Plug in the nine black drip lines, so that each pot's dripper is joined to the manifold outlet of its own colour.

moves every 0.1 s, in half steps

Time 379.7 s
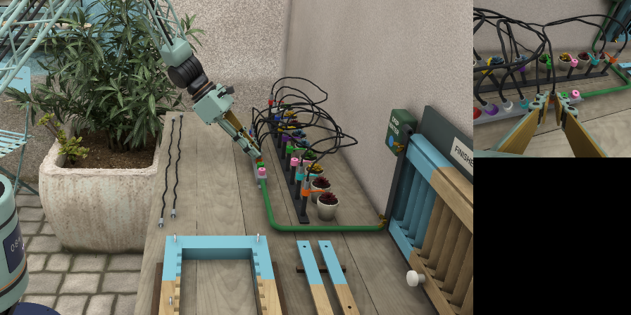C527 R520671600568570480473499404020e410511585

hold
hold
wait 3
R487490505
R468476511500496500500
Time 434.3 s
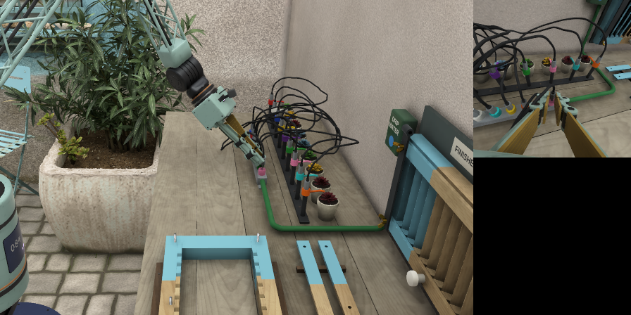C527 R522667581568570480473500404014e410506572

R498514499
R500516500
R500522500
R502526501
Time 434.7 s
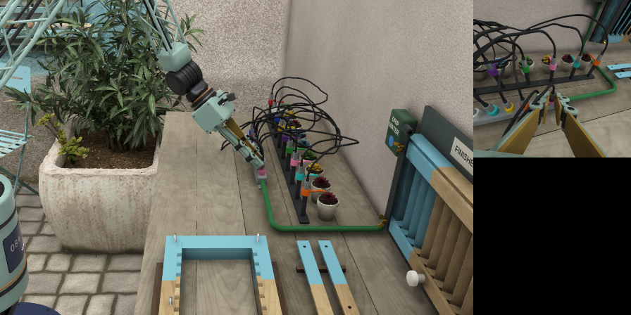C527 R521670581569570480472500404014e412508573

R502528501
R502528501
hold
hold
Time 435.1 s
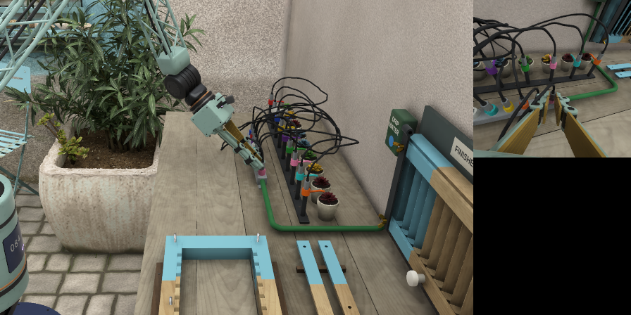C527 R522672581570568480472500404014e413509575

R500508500
R502500501
R502498501
hold
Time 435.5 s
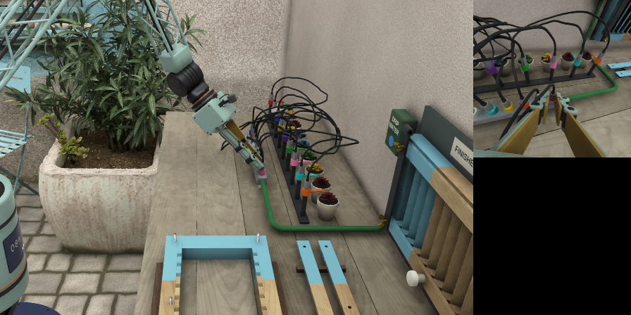C527 R522671581568571480472499404014e412508573

hold
R502498501500500500510
R502498501500502500509
hold
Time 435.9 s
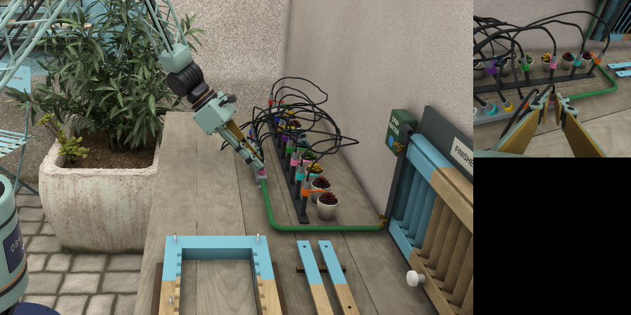C527 R522671581568570480472500404015e413508574

hold
hold
hold
hold
hold
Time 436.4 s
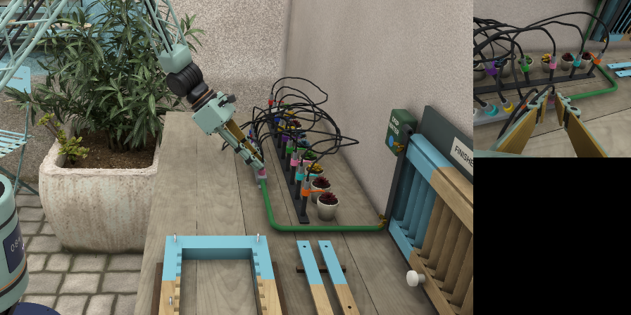C527 R522671581569570480472500404022e412508574

R484494506499498502500
R463486508499496502500
R431470505499494502500
R409462497497494505500
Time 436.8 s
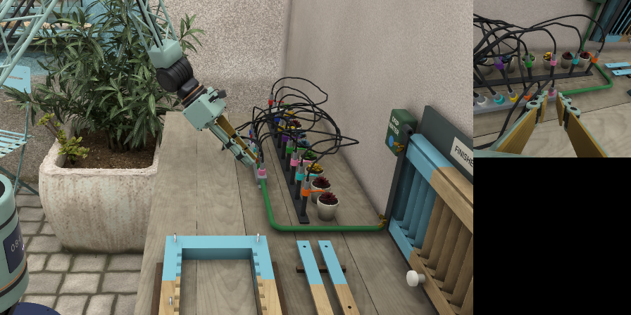C527 R512667582569570482475499403023e407504573

R409462487492498511500
R421470481489504519500
R432476474487506525540
R443476477490506527540
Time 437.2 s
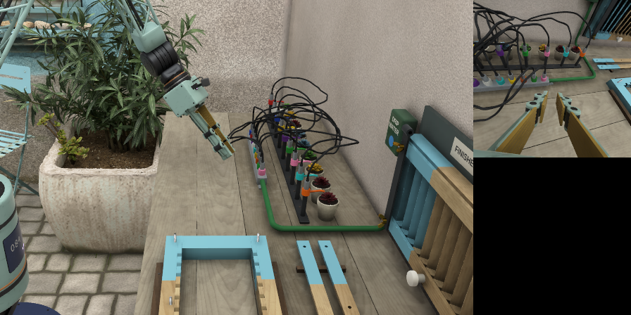C527 R495660578560577476475489404029e393495570

R452480478493508527540
R456482479498508528540
R461476480506506526540
R465472477512506525540
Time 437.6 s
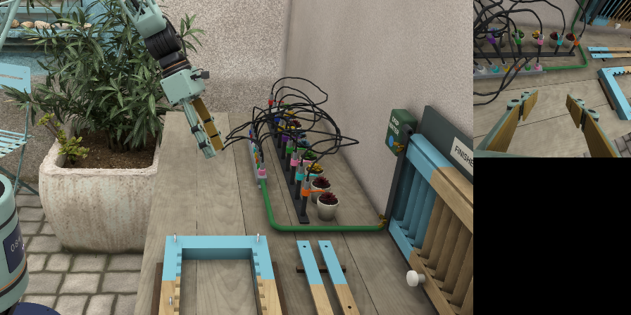C527 R486655574544586475474486405086e385490564

R466466479514506525540
R470456484519504521527
R474442484523504516500
R482440487520502509500
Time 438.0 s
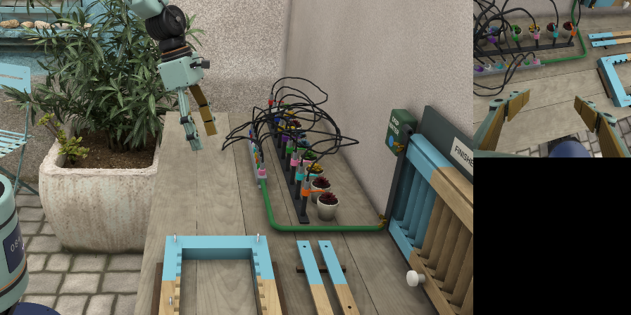C527 R480645570533593486472495404120e376484553

R492448494515500503500
R497464498
hold
hold
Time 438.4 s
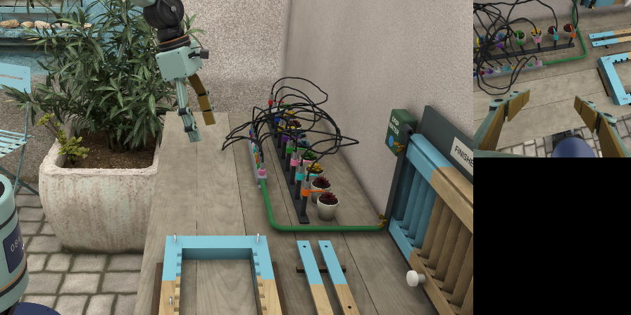C527 R479639570533594491473500404120e369481548

R501500498
hold
R500500500
hold
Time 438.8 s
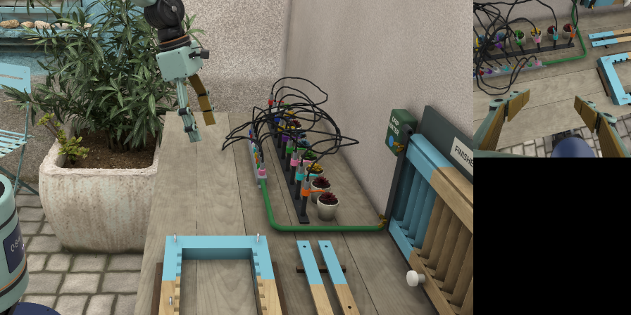C527 R479639570532594490473500404120e369481548

hold
hold
hold
hold
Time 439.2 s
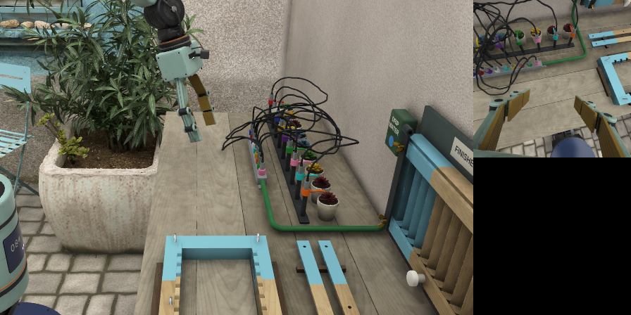C527 R479639570532594490473500404120e369481548

hold
hold
hold
hold
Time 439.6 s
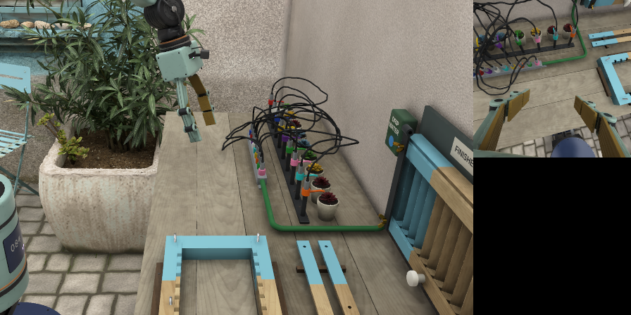C527 R479639570532594490473500404120e369481548

done
